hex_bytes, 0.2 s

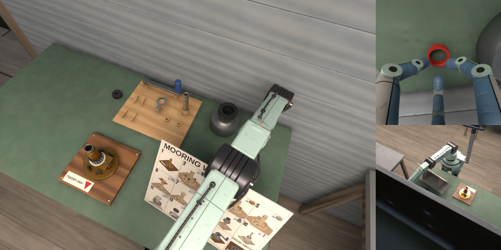R 333 809 462, 4 100 6, -42 -4 91, 31, tips 0 -25 147, 19 11 147, -20 11 146. Base. Camera 867, 3 86 51, 100 -4 0

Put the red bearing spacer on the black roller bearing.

8008027FB8008008009748007E27FA800800800800800800800800800
